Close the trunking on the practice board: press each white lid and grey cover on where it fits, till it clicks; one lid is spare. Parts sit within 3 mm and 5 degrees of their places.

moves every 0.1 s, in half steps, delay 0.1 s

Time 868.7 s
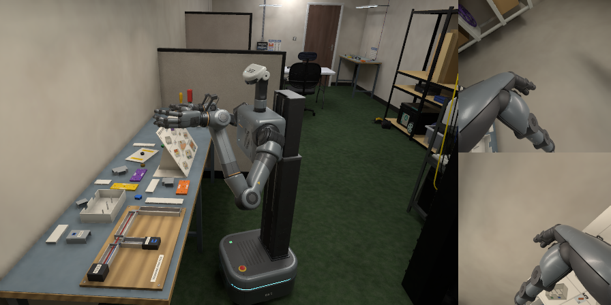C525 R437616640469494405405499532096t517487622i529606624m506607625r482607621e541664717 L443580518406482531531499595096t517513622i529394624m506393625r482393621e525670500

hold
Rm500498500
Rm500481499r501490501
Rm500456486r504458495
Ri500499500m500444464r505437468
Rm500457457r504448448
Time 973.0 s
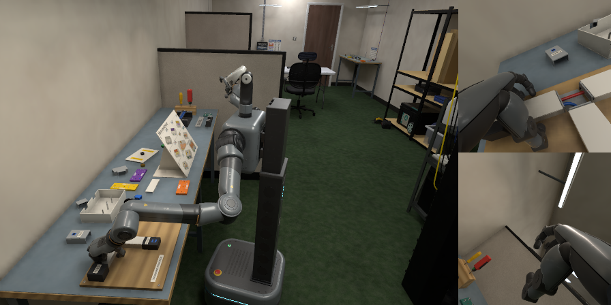C525 R497606762472546584462414534031t517514608i527579610m506544575r487540567e580664683 L397695444499597525600499509037t517490613i527418614m506456570r487460562e504658466

L491462497500498502500m500500504r500500505
L482440513495494507500m500500502
L474424535488488512500r500500501
L469414552479480520500
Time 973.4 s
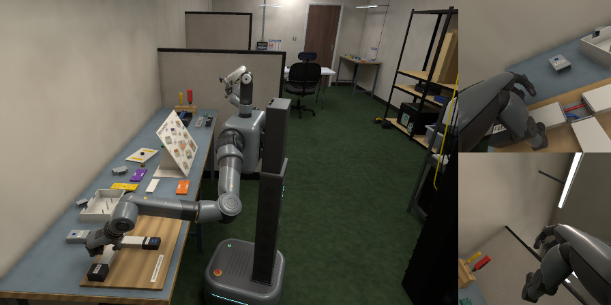C525 R497606762472546584462414534031t517514608i527579610m506544575r487540567e580664683 L394686446495597522599503512035t517489613i527418614m506456574r487459567e504657466

L462410563475476529500
L457412570475476533500
L454418573477476532500
L445430581485474531500
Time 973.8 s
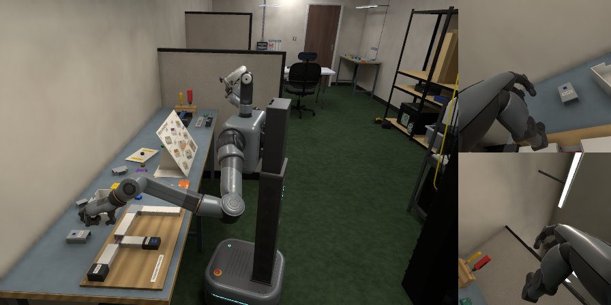C525 R497606762472546584462414534031t517514608i527579610m506544575r487540567e580664683 L385666459472596502593526527035t517489613i527419614m506456574r487460567e506658466

L438446588495472527500
L433460593504472522500
L431474595511472516500
L429488596516472511500
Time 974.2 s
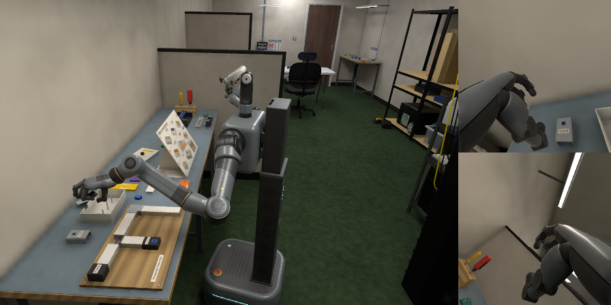C525 R497606762472546584462414534031t517514608i527579610m506544575r487540567e580663683 L371655478456589493579543544035t517489613i527419614m506456574r487460567e494662469

L429500596520474509500
L427514596523476502500
L429526596524476496500
L432540589523476490500
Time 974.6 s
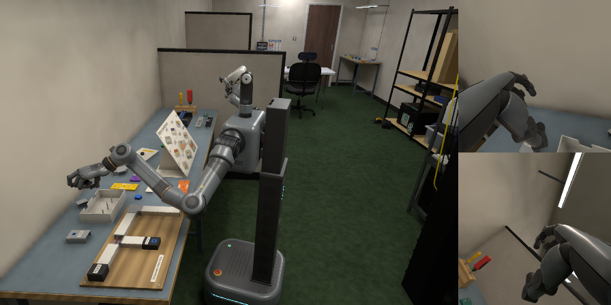C525 R497606762472546584462414534031t517514608i527579610m506544575r487540567e580663683 L356656499453588497566537565035t517489613i527419614m506456574r487460567e471664479

L436556584523478482500
L440570577520480476500
L447580568518482473500
L453582559516486473500
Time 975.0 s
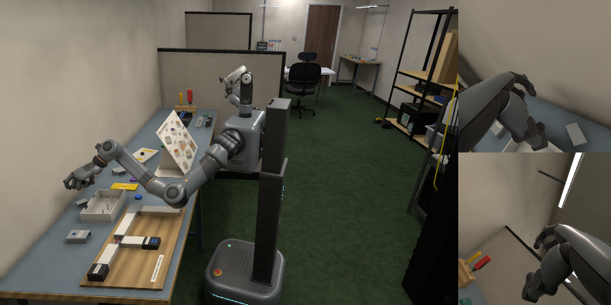C525 R497606762472546584462414534031t517514608i527579610m506544575r487540567e580663683 L343669517467594505558516580035t517489613i527419614m506456574r487460567e451665497

L462578549512488478500e456486564
L475566533509490484500
L485550517505494491500
L493530507
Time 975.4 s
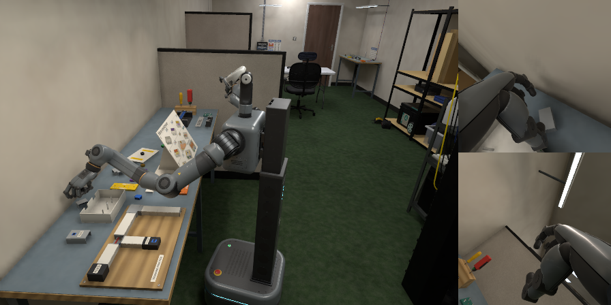C525 R497606762472546584462414534031t517514608i527579610m506544575r487540567e580664683 L336685526481598511552501585035t517489613i527419614m506456574r487460567e441663512

hold
hold
hold
L498508502502502500500
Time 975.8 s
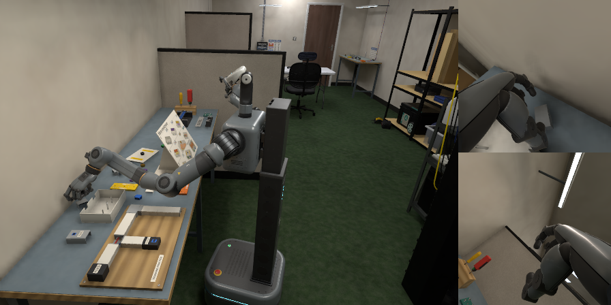C525 R497606762472546584462414534031t517514608i527579610m506544575r487540567e580664683 L335688527482598511552500586035t517489613i527419614m506456574r487460567e441663514

L497520507
L497528507502504500500
L499530504
L500528502
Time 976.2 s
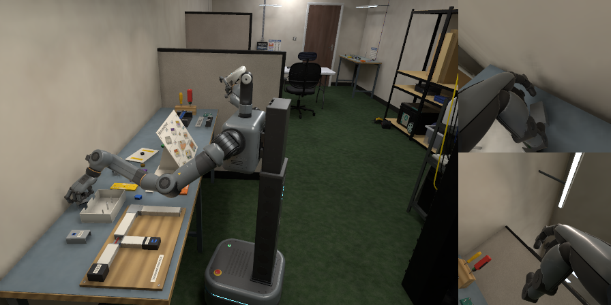C525 R497606762472546584462414534031t517514608i527579610m506544575r487540567e580664683 L335692528482598512554499584035t517489613i527419614m506456574r487460567e441664514

L500526502
L500520500
L500512500
hold
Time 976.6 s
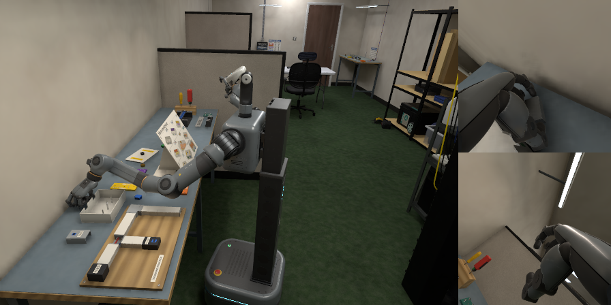C525 R497606762472546584462414534031t517514608i527579610m506544575r487540567e580664683 L335697528482598512554499584035t517489613i527419614m506456574r487460567e442665515

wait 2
Lt500495495i499505495
Lt500489495i499511495
Lt500489496i499511496
Lt500490499i499509499
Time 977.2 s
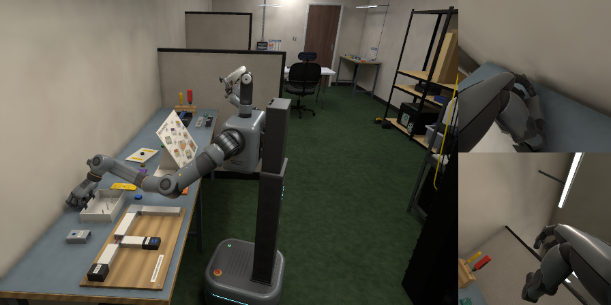C525 R497606762472546584462414534031t517514608i527579610m506544575r487540567e580664683 L335697528482598512554499584028t517484609i527424610m506456574r487460567e442666515

Lt501492498i499511496m500500499r500500499
Lt503482494i499520490m500500497r500500497
Lt504474490i498527484
Li498526486m500500497r500500497
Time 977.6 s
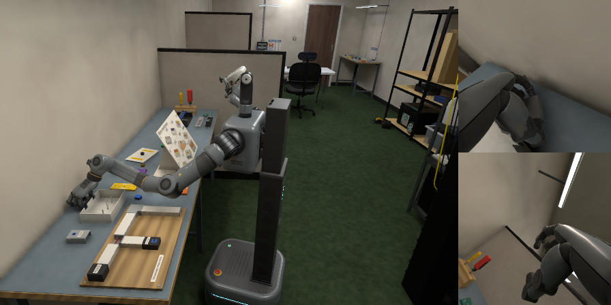C525 R497606762472546584462414534031t517514608i527579610m506544575r487540567e580664683 L335697528482598512554499584024t516482608i526427609m506456573r487460566e442666515

L500500500t504472490i498527486m500500497r500500497
Lm500500497r500500497
Lm500500497r500500497
hold
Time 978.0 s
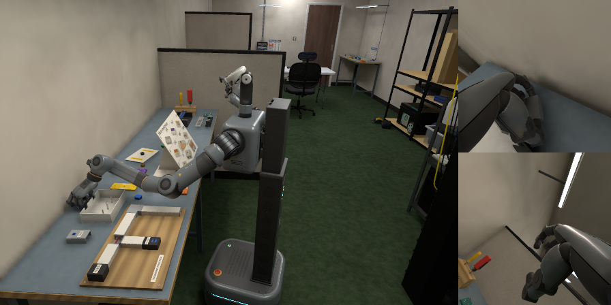C525 R497606762472546584462414534031t517514608i527579610m506544575r487540567e580664683 L335697528482598512554499584024t515482608i526427609m506456569r487460562e442666515

Li498527485m500500497r500499497
L502488500
L502466498
L505440495498504502500t506472489m500500497r500499498
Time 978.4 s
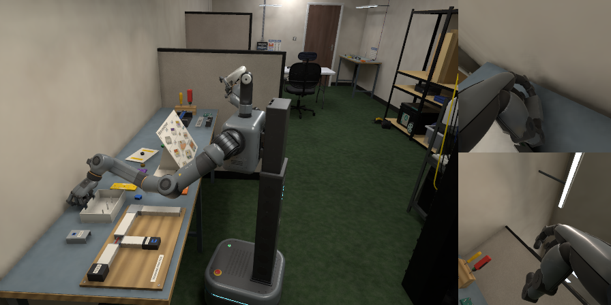C525 R497606762472546584462414534031t517514608i527579610m506544575r487540567e580664683 L335696528482598512554499584024t515482608i526427609m506456566r487459558e442665515

L513418492495510509500
L524402486491516516500e517494448
L533392480486524523500e531496432
L542392474480530528500e543498421
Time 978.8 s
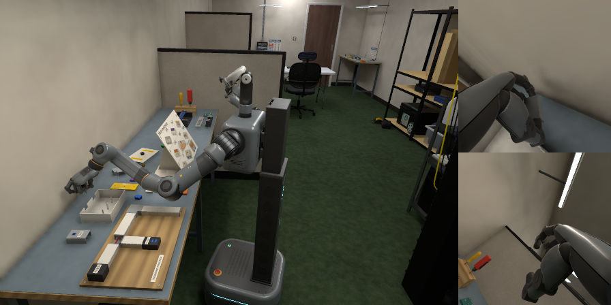C525 R497606762472546584462414534031t517514608i527579610m506544575r487540567e580664683 L338677526475596509561508579024t516482608i526427609m506456563r487458556e444664508

L550398471475536531500
L553408466471538531500
L557420464467538530500
L557432466463538531500
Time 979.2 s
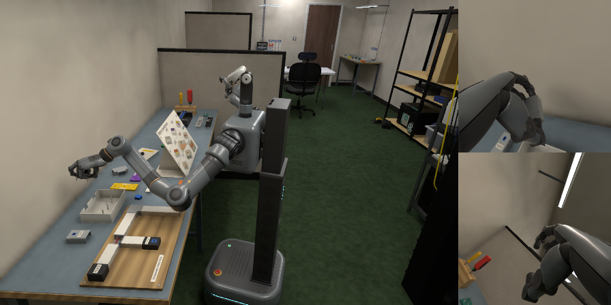C525 R497606762472546584462414534031t517514608i527579610m506544575r487540567e580664683 L348655519454589500574538556024t516482608i526427609m506456563r487458556e455663490

L557444466462538529500
L555464468462534525500
L549488469463530523500
L540504475467524518500e588498466
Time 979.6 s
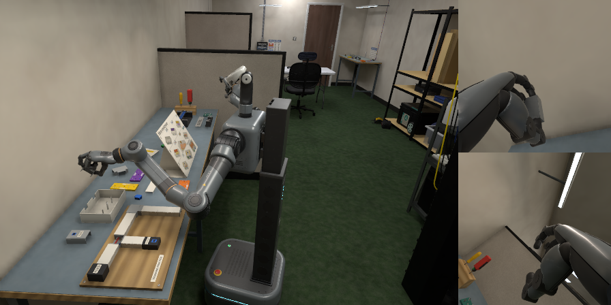C525 R497606762472546584462414534031t517514608i527579610m506544575r487540567e580664683 L360645512436576491573565521024t516481608i526427609m506456563r487458556e475660474

L531510480474518513500e567498478
L518508487485512509500e543500488
L507504493494504503500
hold
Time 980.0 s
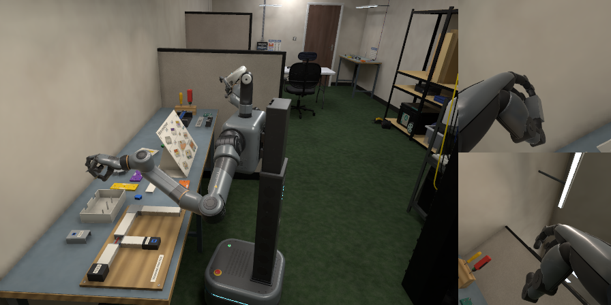C525 R497606762472546584462414534031t517514608i527579610m506544575r487540567e580664683 L366646508428568487568573500024t516481608i526427609m506456563r487458556e490660469

hold
hold
hold
L506484497497506492500
L513464494491512485500
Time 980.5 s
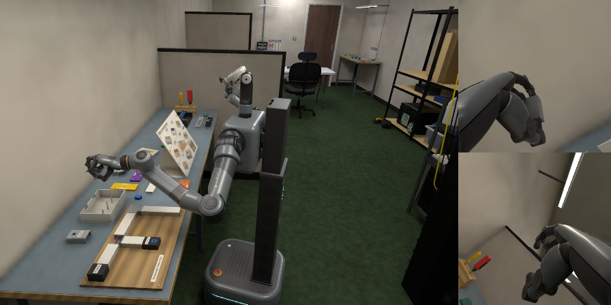C525 R497606762472546584462414534031t517514608i527579610m506544575r487540567e580664683 L366646508428568487569573501024t516481608i526427609m506456563r487458556e490660469

L521442492486518478500
L527432491483524471500
L532430494482532467500
L540438495481536463500
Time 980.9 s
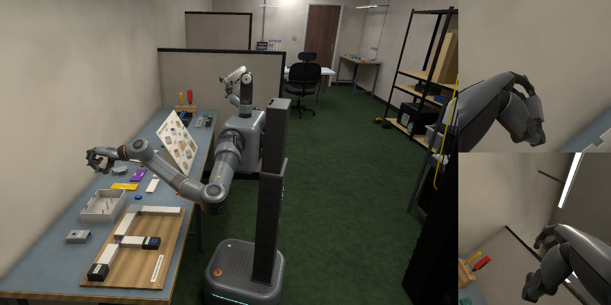C525 R497606762472546584462414534031t517514608i527579610m506544575r487540567e580664683 L370635506438578488578560485024t516481608i526427609m506456563r487458556e492641461

L557468498483538462500
L573498499486540464500
L585518499490542463500
L589528499491544463500
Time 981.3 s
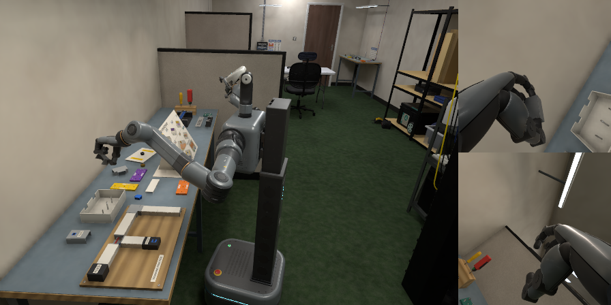C525 R497606762472546584462414534031t517514608i527579610m506544575r487540567e580664683 L382629505458590492582535455024t516481608i526427609m506456563r487458556e495631459

L591538500493544463500
L593546500495544462500
L594556502498542466500
L594564504502540467500e531532505
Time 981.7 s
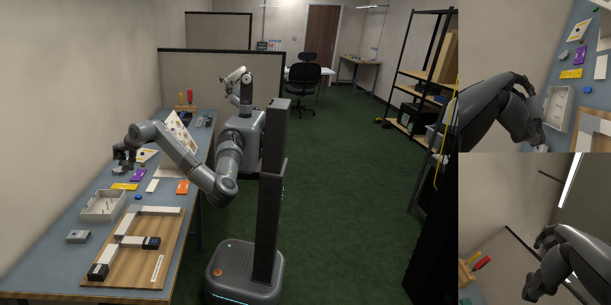C525 R497606762472546584462414534031t517514608i527579610m506544575r487540567e580664683 L403637505480598496569511429024t516481608i526427609m506456563r487458556e499636459

L592570504503536469500e539530505
L589576507503532473500e542534509
L585582510506528477500e551536511
L581584510506524479500
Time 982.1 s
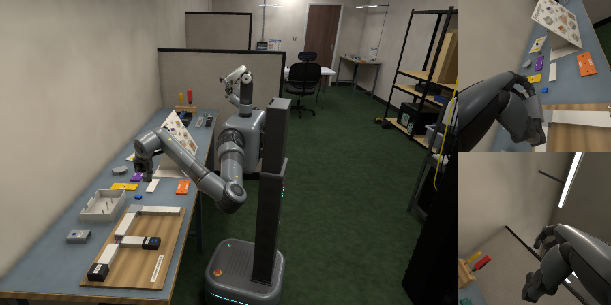C525 R497606762472546584462414534031t517514608i527579610m506544575r487540567e580663683 L423651506500600499548499412024t516481608i526427609m506456563r487458556e508643461

R500500500 L577586509505522481500
L575588509505522481500
L566586509505520483500
L556578508506518487500
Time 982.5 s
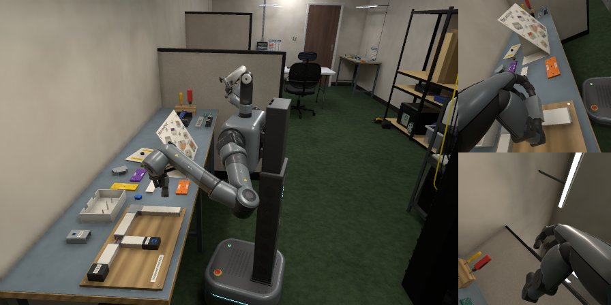C525 R497606762472546584462414534031t517514608i527579610m506544575r487540567e580664683 L441670508514599502531497405024t516481608i526427609m506456563r487458556e520650464

L539562505505512491500e532504511
L523546504503506495500e519500507
L511526502
hold
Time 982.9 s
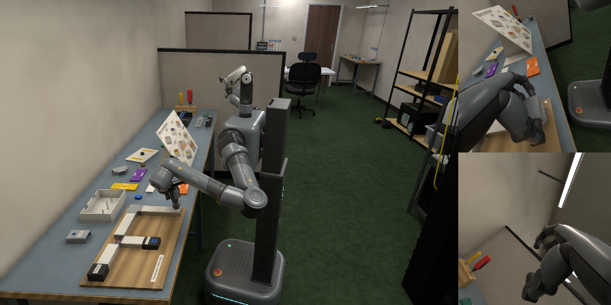C525 R497606762472546584462414534031t517514608i527579610m506544575r487540567e580664683 L450684509522598503522499402024t516481608i526427609m506456563r487458556e527652467

hold
hold
hold
L497508505496504501500
L495516507494506501500t507472489m500499500r500499500
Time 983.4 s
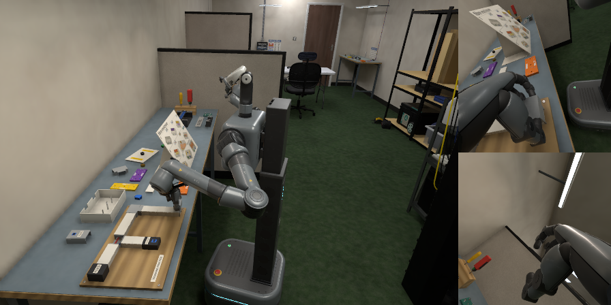C525 R497606762472546584462414534031t517514608i527579610m506544575r487540567e580664683 L450685509522598503522499402024t516481608i526427609m506456563r487458556e528652467

L495518507
L499514504498502500500
L500508502
hold
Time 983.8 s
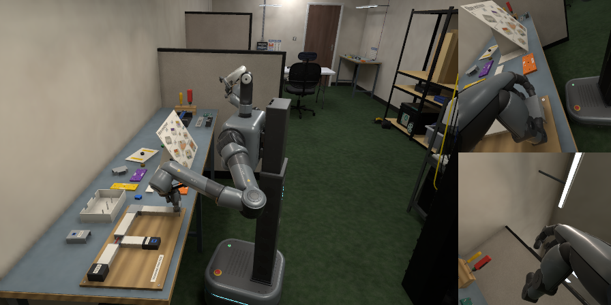C525 R497606762472546584462414534031t517514608i527579610m506544575r487540567e580664683 L450688511521598500519496402024t519482609i526427609m506455563r486457556e526652467

hold
L500500500500502502500
L500502498503506504500
L500502498503510506500
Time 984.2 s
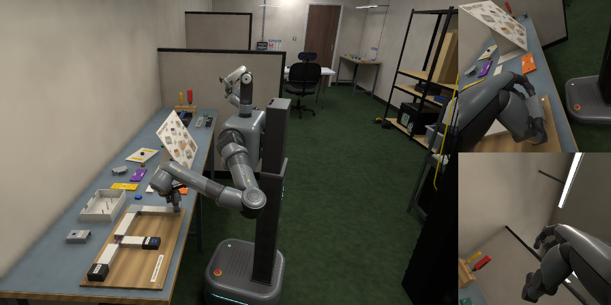C525 R497606762472546584462414534031t517514608i527579610m506544575r487540567e580664683 L450689511520598500517496402024t519482609i526427609m506455563r486457556e526652467

L500506498503508506500
L500510500t503472489
L500512500
L500512500
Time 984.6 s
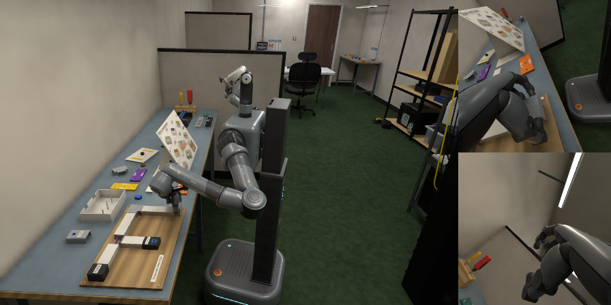C525 R497606762472546584462414534031t517514608i527579610m506544575r487540567e580664683 L449690511518598501513498401024t518482609i526427609m506455563r486457556e526653467

L500510498
L500510498
L498514498
L498516498
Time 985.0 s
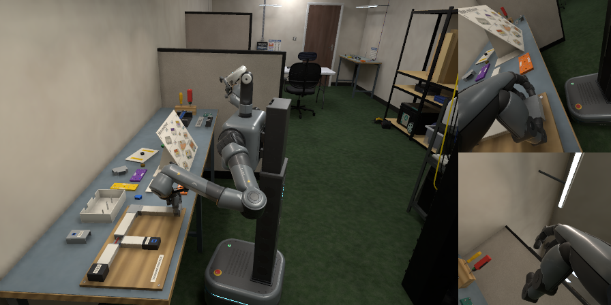C525 R497606762472546584462414534031t517514608i527579610m506544575r487540567e580664683 L450692511518598501513498401024t518482608i526427609m506455563r486457556e527653467

L498516498
L500514498
L500516498
L498518498
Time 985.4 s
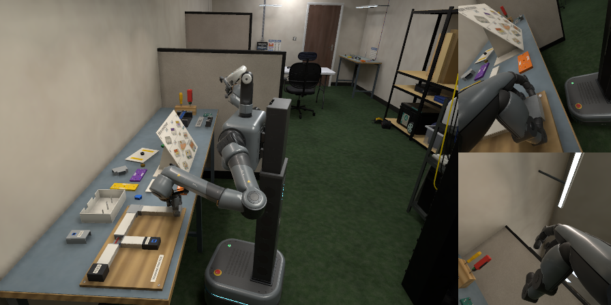C525 R497606762472546584462414534031t517514608i527579610m506544575r487540567e580664683 L450694511517598501513498401024t518482608i526427609m506455563r486457556e527653467

L497522496
L499524496t502472490
L499528496
L499524496
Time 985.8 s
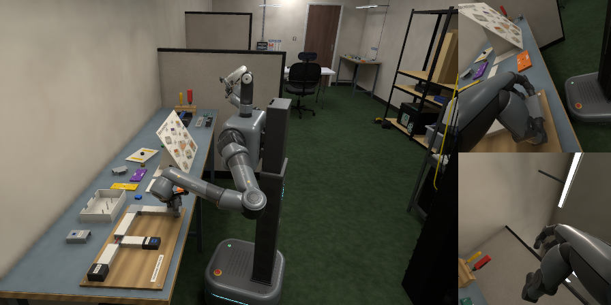C525 R497606762472546584462414534031t517514608i527579610m506544575r487540567e580664683 L449696511518598501513498401025t519482608i526427609m506455563r486457556e527653468

L499526496
L497530496
L497534496
L497502496
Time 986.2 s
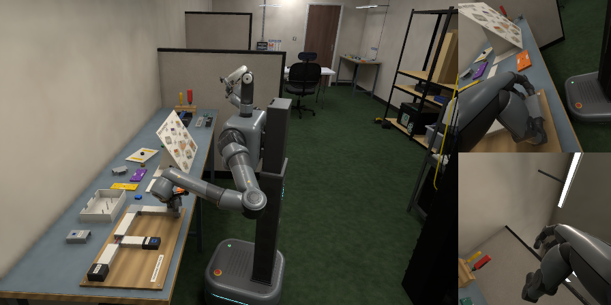C525 R498606762472546584463414534031t517514608i527579610m506544575r487540567e580664683 L449696511517599501512498401025t519482607i526427608m506455563r486457556e527654468

hold
hold
hold
hold
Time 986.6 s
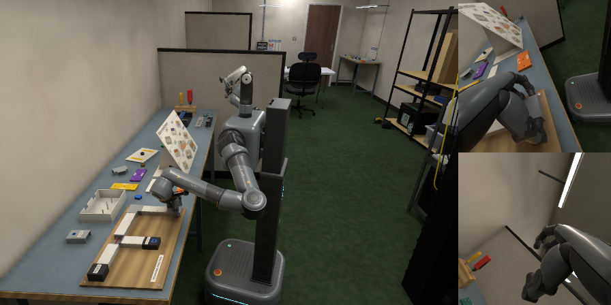C525 R497606762472546584462414534031t517514608i527579610m506544575r487540567e580664683 L449695511517598501513498401024t518482608i526427609m506455563r486457556e527654468

hold
L498502498
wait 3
Lt501483495i499518493
Lt500497499i500504499
Lt500501500i500499500
Lt500502500
Lt500503500i500499500
Lt500503500i500498500
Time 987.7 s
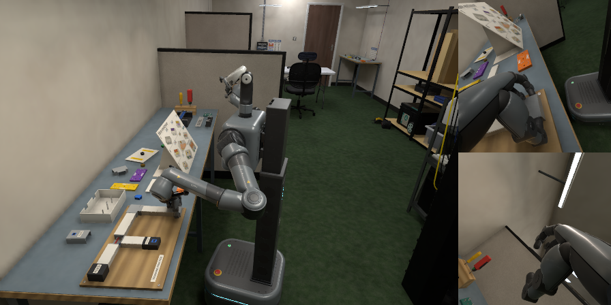C525 R497606762472546584462414534031t517514608i527579610m506544575r487540567e580664683 L449696511518598501513498401027t518483608i527425609m506455563r486457556e527654468

Lt500507505i501493505m500501503r500501503
Lt499504504i500492506m500502507r500502506
Li500495504m500501506r500503507
Lt499500501i500500501m500502507r500502506
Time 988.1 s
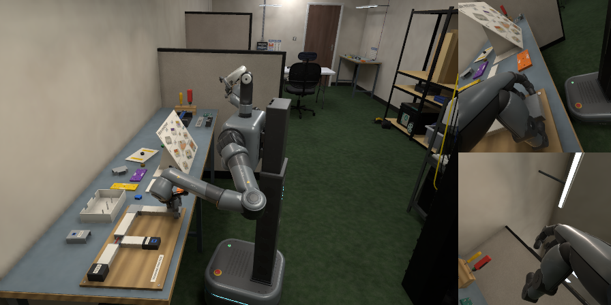C525 R497606762472546584462414534031t517514608i527579610m506544575r487540567e580664683 L449696510518598501513498401035t518489612i527419613m506456566r487458559e527654468

L500492500m500501507r500501504
L498472500m500499507r500500503
L487454508500498500500m500498503
L466452528500494498500m500499500
